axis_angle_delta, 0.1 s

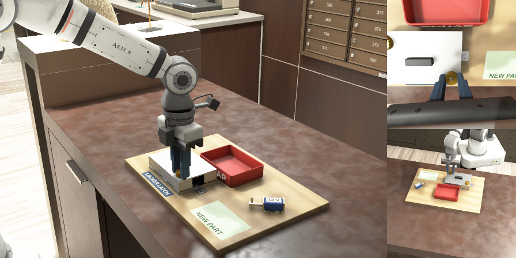R 426 -295 70, 0 0 -100, -32 -95 0, 22. Camera -272 -832 560, 74 53 -40, 57 -82 -2

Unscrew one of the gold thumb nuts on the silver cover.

position: 0.1 -0.1 0.1; rotation: 0.01 -0.01 1.00 30.0; gripper: 0.0
